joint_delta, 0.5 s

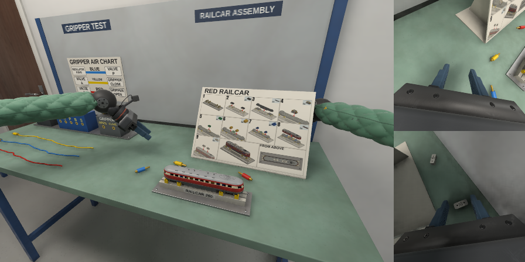R joints 82 35 -87 69 -65 57 -51, 1006 -142 27, 16 62 -77, 97 -26 0, 51. L joints 59 79 -62 123 88 -49 -7, 689 354 88, 44 -50 -75, -75 -67 0, 47. Torso joints 629. Base. Camera 156 -158 405, 81 42 -40, 45 -89 -3

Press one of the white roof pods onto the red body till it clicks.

R494498500497498495496496 B500500500
